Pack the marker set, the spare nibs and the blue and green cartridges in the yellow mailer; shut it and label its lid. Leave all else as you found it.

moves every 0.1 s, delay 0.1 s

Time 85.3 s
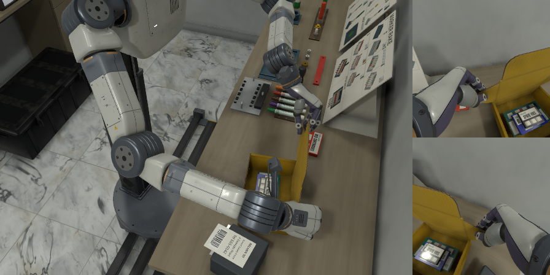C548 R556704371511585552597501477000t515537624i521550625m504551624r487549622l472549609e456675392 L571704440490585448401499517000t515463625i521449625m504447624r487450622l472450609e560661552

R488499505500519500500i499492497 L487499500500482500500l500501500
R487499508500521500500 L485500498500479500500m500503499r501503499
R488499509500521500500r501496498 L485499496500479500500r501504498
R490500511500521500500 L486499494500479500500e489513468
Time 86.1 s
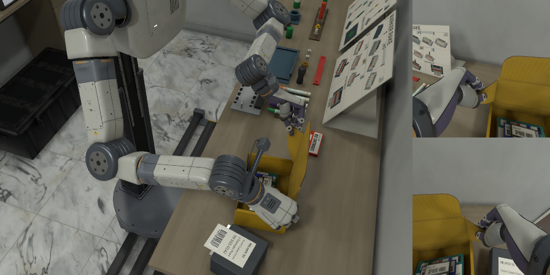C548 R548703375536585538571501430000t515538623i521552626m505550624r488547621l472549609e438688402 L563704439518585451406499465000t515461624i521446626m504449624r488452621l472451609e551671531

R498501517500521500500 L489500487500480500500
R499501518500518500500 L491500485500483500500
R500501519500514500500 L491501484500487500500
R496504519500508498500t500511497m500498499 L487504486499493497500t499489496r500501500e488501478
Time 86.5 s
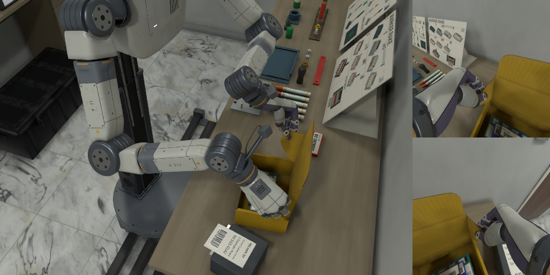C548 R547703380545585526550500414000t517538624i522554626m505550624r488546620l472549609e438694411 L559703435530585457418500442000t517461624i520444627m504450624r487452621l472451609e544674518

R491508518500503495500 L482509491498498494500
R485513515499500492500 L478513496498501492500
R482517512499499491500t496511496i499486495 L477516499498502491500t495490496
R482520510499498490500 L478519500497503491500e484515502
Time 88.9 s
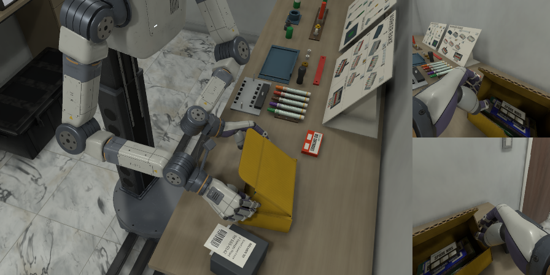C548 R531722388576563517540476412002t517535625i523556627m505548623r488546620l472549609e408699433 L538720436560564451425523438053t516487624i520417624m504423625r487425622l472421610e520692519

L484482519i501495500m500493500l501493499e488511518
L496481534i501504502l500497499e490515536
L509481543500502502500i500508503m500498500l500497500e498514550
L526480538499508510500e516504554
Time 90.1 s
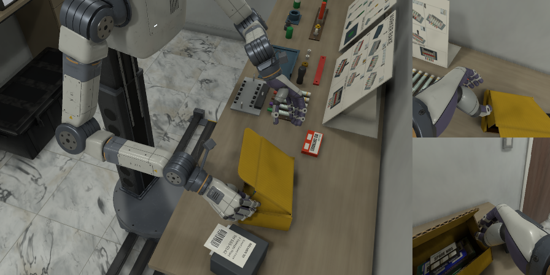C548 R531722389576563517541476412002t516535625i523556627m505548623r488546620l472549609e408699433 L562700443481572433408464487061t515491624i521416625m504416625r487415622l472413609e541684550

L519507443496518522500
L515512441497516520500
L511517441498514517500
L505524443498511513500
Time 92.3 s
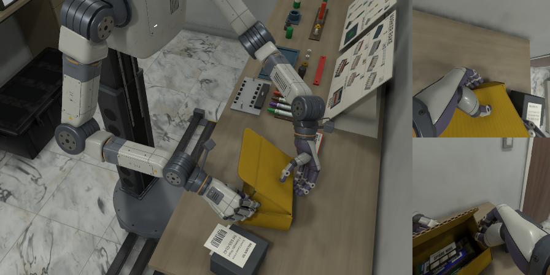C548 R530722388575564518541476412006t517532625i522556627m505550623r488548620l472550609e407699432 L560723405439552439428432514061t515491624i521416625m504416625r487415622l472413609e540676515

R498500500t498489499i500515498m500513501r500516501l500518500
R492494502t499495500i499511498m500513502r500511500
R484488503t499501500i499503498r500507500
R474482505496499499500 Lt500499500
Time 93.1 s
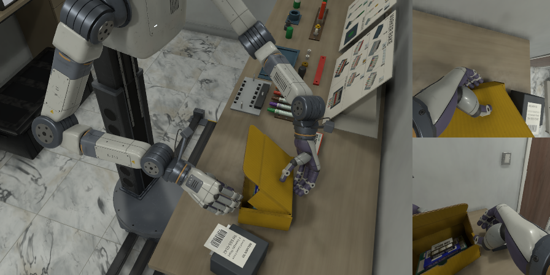C548 R513711392576565509546456423024t515527624i521567626m505566625r488567621l472568609e387691434 L560723405439552440428432514060t515491624i521416625m504416625r487415622l472413609e540676515

R480469528467488494500
R495468536467488494500
R504467541467489494500 Lt499500500
R510468544467489494500
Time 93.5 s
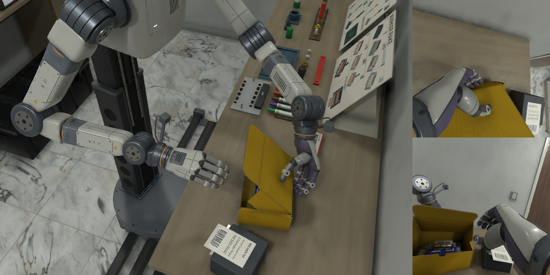C548 R509698404580559493551425458024t515527624i521567626m505566625r488567621l472568609e379687440 L560723405439552440428432514060t515490624i521416625m504416625r487415622l472413609e540676515

R512470543469489494500
R518480534477492496500
R522490522487495497500 Lt500501500
R517497510
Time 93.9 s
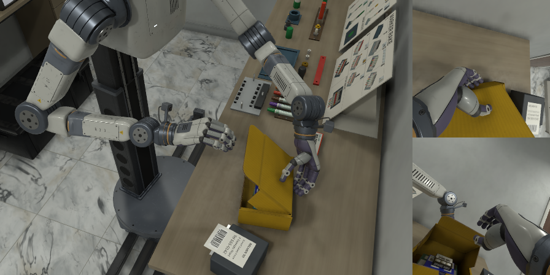C548 R514689417585551484550414488024t515527624i521567626m505566625r488567621l472568609e380688442 L560723405439552440428432514060t515490624i521416625m504416625r487415622l472413609e540676515

Lt499501500
R501501500
hold
hold
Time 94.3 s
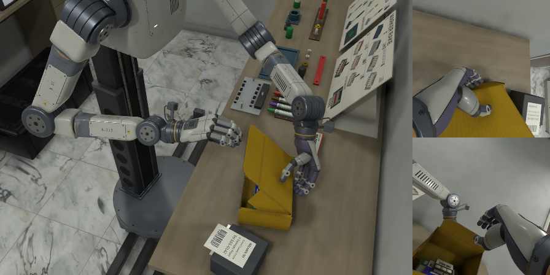C548 R517689418585550484549413491024t515527624i521567626m505566625r488567621l472568609e384690442 L560723405439552440428432514060t515491624i521416625m504416625r487415622l472413609e540676515

R505501499t500505500i500494500m499495500r500496500l500495500
R510502498
R513503497i500493500r500496500l500494500
R511502498t500504500i500493499m500495500r500496500l500494500
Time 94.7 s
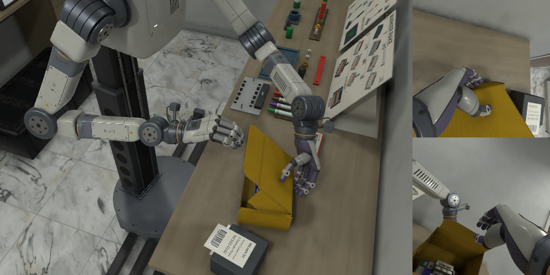C548 R520689418585550484549413491015t515531624i521561626m504561625r488563621l472564609e387692441 L560723405439552440428432514060t515491624i521416625m504416625r487415622l472413609e540676515

R507502499t500504500i500494499m500495500r500496500l500494500
Rt500504500i500494500m500495500r500496500l501494500
R500500500t500504500i500496500m500495500r500496500l501494500
Rt500504500i500495500m500495500r500496500l500495500
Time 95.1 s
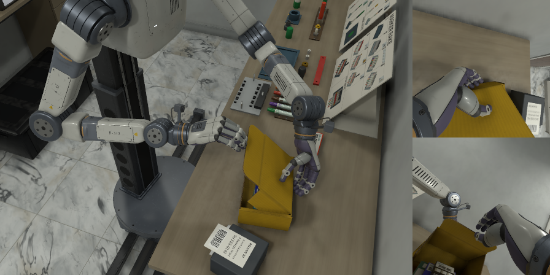C548 R522690417585550484549413491004t515536624i521554626m504556625r488558621l473556609e389693440 L560723405439552440428432514060t515491624i521416625m504416625r487415622l472413609e540676515

Rt500504500m500495500r500496500
R500501500t500505500r500496500
R503503499t500505500r500496500
R506506499t500503499i500498499r500496500
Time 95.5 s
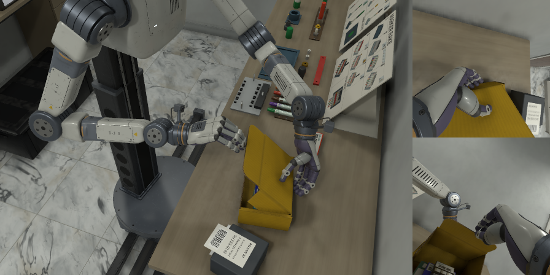C548 R522690417585550484549413491000t515540625i521551626m504551625r488554621l472553609e389693440 L560723405439552440428432514060t515491624i521416625m504416625r487415622l472413609e540676515

R508508499t500507497i500495498m501498499
R506509499
R501512499499500498500m500497499r500496500l500496500
R496520500499500495500t501507498i499494498
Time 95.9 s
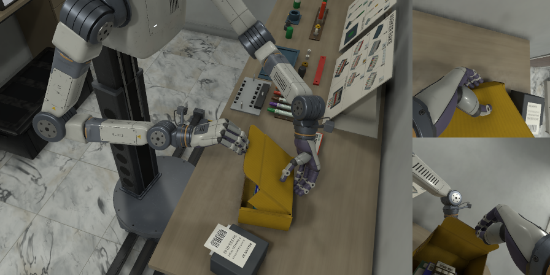C548 R524692417586548484548412491000t515541624i522551625m504550625r488550621l472552610e391694441 L560723405439552440428432514060t516490624i521416625m504416625r487414622l472413609e540676515

R496527500498500491500
R497530500498500488500 Ll500501500
R500532499498500487500e519509531 Lr500503500
R502532499499500488500e522509524 Lr499505500
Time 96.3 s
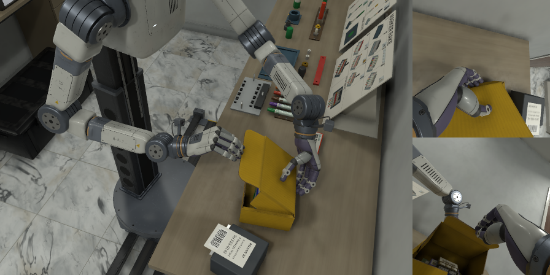C548 R521701417592534483533406494000t515541624i521550625m504550624r488547621l472549609e393696453 L561723405440552439427433514060t515491624i521416625m504415625r488411622l473410608e540676515

R505531499499500491500e521509513 Lr499506500l499504501
R507528499499500494500e518507500 Lr499507500l499505501
R509526498e514506492 Lr499508500
R510523497501500501500
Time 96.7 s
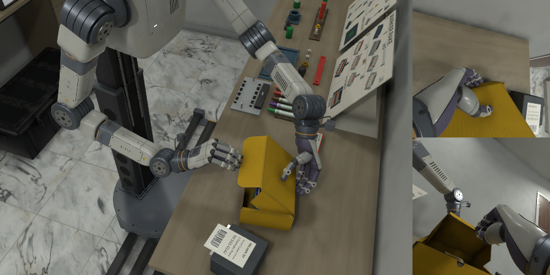C548 R522711417595525482525403496000t515541624i521548625m504550625r488547621l472549609e400699455 L561723405439551439428432514063t517493624i521416625m504415625r487414622l473413609e540676515

R511519497502500507500 Lt497497500
R512513497502500512500 Lr500506499
R512507498503499517500i500497499
R510503498503500518500t502508498r500504500l501504500 Lt497497500
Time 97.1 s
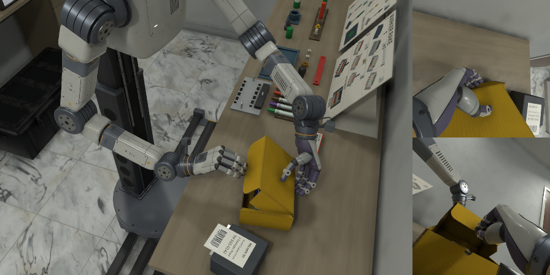C548 R526717417592535483534406494000t514541624i521549625m504549625r488547621l472549609e401699453 L561723405439552440428432514061t515492624i521416625m504415625r487416621l473414609e540676515

R509500498504500519500t502509497
R507499499503500517500t502510497i499495498 Lr500504500
R506499499502500514500t502511496i499494498l500501500
R504500499501500509500t503512496m501498499 L497501500500499499500l499500500
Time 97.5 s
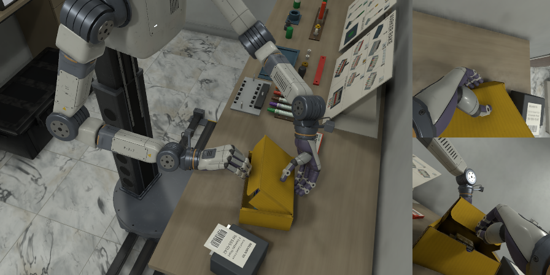C548 R529717416580558485557419490000t514542624i521549625m504549625r488551621l473553609e398697443 L561723405439552440428432514060t515491625i521416625m504415625r487416621l472414609e540676515

R502505499501500505500t503513495i499493497 L495502500499499491500
R501510500t503511496i499494498 L491503501497500483500r500503500
R500513500t503512496 L489504501497500481500l500499500
R500511499t503510496i500496498m500498499 L490504501497500483500l501499500
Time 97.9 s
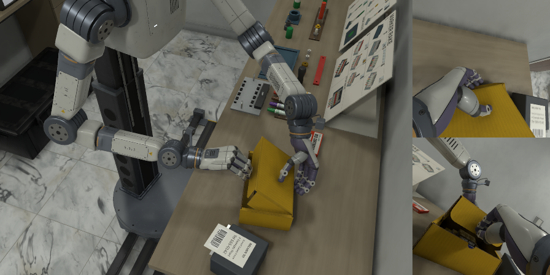C548 R529721416577562486561422489000t513542624i521548625m504549625r488551621l473553609e398697441 L559723406449559437417446515060t516490625i521416625m504415625r487418621l472414609e539679520

R498509499t502502499i500501500m499500500 L491505500497500486500r500500501
R495507500i501501500 L491506500498500487500
R493505501t501503499m500501500 L492507499498500487500t496500499r500499500e494507506
R493503501500500499500 L492507499499500488500
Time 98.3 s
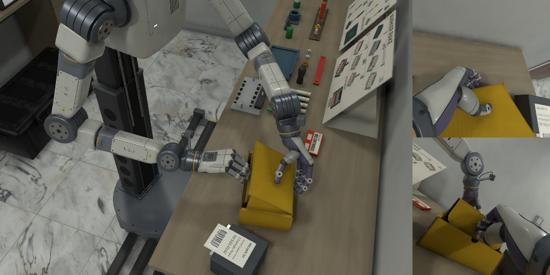C548 R527723417577562486561422489000t513540624i521548625m504549625r488551621l473553609e397697442 L558724406460565435409461517058t517488624i521416625m504415625r487417622l473413609e537682523

R494501500t501503499i500501500 L493507500498500489500t495501499
R495501500m500499500 L493507500498500489500t495502500r500499500
R496501500 L495506500499500492500
Lt494503500
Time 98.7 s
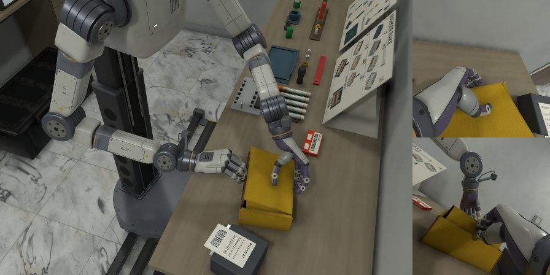C548 R525724417577562486561421489000t514541624i522551625m504550625r488551621l473553609e395696444 L556726406469568434405474518058t516488624i521416625m504415625r487416622l473413609e535685525

Lt495504500
Rt501503499
Lt495505500
R494499501t501500499i500501500m500502500r500502501l499502500 L498503500500500496500t495507500i500498500m500498500r500498500l500499500
R484497502t501491501i501510502m500512502r499509501l499507501 L496505501499500491500t495508500
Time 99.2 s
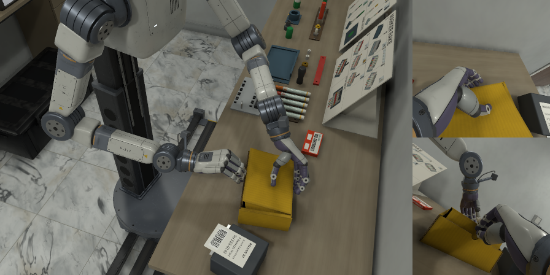C548 R525724417577562486561421489000t514541624i522551625m504550625r488551621l473553609e395696444 L556726406469568434405475518059t515489624i521416625m504415625r487415622l473413609e535685525

R471495499500501499500t501481501i500518501m499523503r499521501l499518501 L494506501498500487500t495507500l500498500
R461493493499504498500t500478501i500522500m500517500r500518500l500518500 L494506501497500487500
R458494481499507496500t500485500i499515499m500511498r501511499 L495504500498500490500
R460495470498510494500i499508499m501506498r501507499l501508499 L497503500499500494500
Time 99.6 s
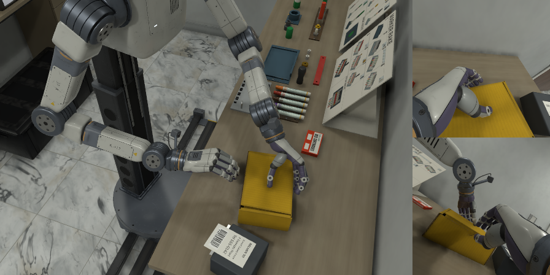C548 R513722415578560483559420488031t515523625i522570626m503569627r487570622l472570610e384691449 L555727406480570432402490518066t514495625i521414625m504414625r487414622l473411609e531688526

R465496462497511493500l501506499 L500496500
R468497458497512493500 L502486499t499498500i500502500m500501500e507496501
R472499455497513493500l500502500 L502477500502505497500t502491500i500505500m500503500
R478502453498513493500 L498474501504514493500t504483499i500508500m500504499
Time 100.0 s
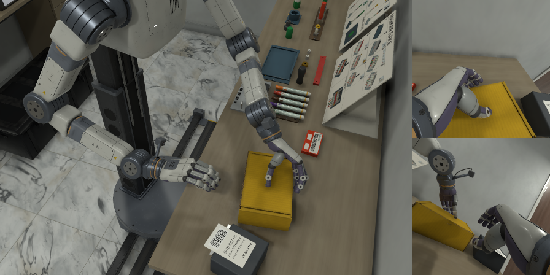C548 R499720400580552469549415482040t515519624i521574625m504574625r488575622l473577609e382690456 L555724406482571431402493519066t512495624i521415625m504414625r487414622l473411609e533687527

R487504451498512494500 L495481503506522489500t502499500i500498500m500499500
R496507451498510495500 L492489503508527486500t501505500
R501508458498509496500 L491496503509529485500e533471504
R503507470498506497500 L490499502508529486500e532468501
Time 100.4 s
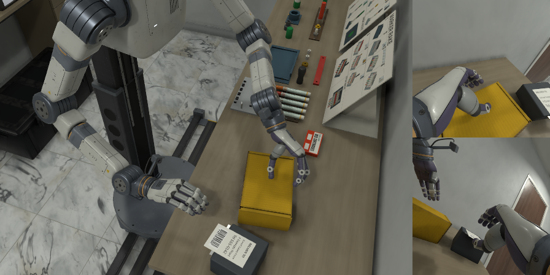C548 R494721383578545457540411479040t515519624i521574625m504574625r488575621l472577609e388693456 L553717407476578442409503542059t515489624i521416625m504415625r487414622l473411609e541681529

R502504483499504498500 L490498503508529486500
R501501493 L489498504508529486500
L489498504509529486500
L489499503509529486500
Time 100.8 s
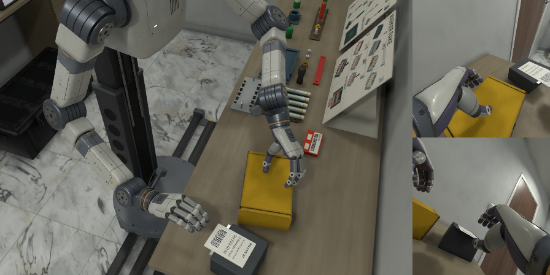C548 R495723374577542452536409478040t515519624i521574625m504574625r488575621l472577609e394696453 L548717409474590464438513577064t515493624i521414625m504414625r487414622l473411609e555665527

L489498503509529485500
L488499503508529485500
R500500500 L487499503508529486500
L487499503509529486500
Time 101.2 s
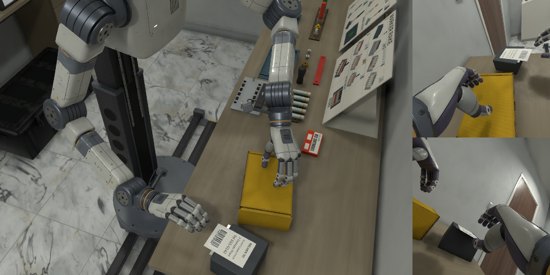C548 R495723374577542452536409478040t515519624i521574625m504574625r488575621l472577609e394696454 L544717411482597484475512596064t515493624i521414625m504414625r487414622l473411609e560651521

L486501503508528486500e502472477
L483506504508527487500
L481513505506521490500
L482519504
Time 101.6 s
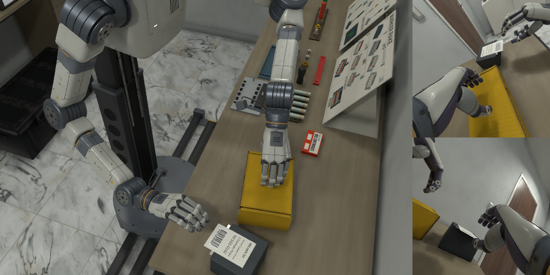C548 R495723374577542452536409478040t515519624i521574625m504574625r488575621l472577609e394696454 L539719413497600498512502599064t515493624i521414625m504414625r487414622l473411609e560643513

L486522503501504498500
L493519502
L498512501500500500500
hold
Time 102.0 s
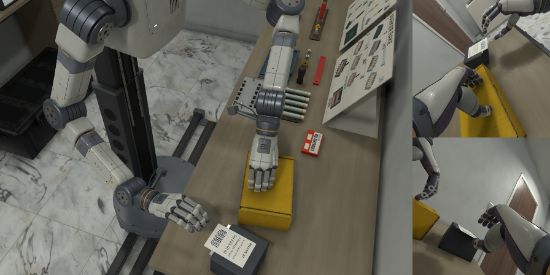C548 R495723374577542452536409478040t515519624i521574625m504574625r488575621l472577609e394696453 L534726414500600500519500598064t515493624i521414625m504414625r487414622l473411609e558647512

hold
L500502500
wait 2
R505509497t500505500i500495500m500495500r500495500l500496500 L507486503t500494500i500507500m500506500r500506500l500505500
R510517494 L515472506t500488500i500513500m500512500r500512500l500511500e512480509
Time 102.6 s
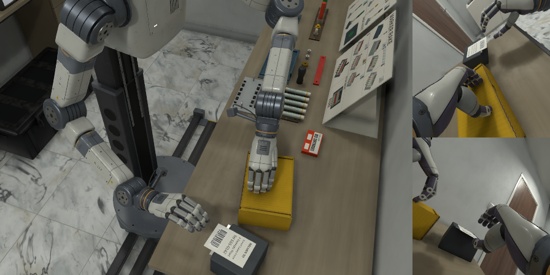C548 R495723374577542452536409478040t515519624i521574625m504574625r488575621l472577609e394696453 L534726414500600500519500598064t515493624i521414625m504414625r487414622l473411609e558647513

R515518491t500505500m500495500l500496500 L531466510t500488500i500513500m500512500r500512500l500511500
R517512490t500504500i500495500m500495500r500495500l500495500 L542472516t500489500i500507500m500510500r500510500l500510500
R516506490t500504500i500495500m500495500r500495500l500495500 L549477518t500497500i500504500m500505500l500504500
R513502492i500495500m500495500l500495500 L546480518t500498500i500503500m500503500l500504500
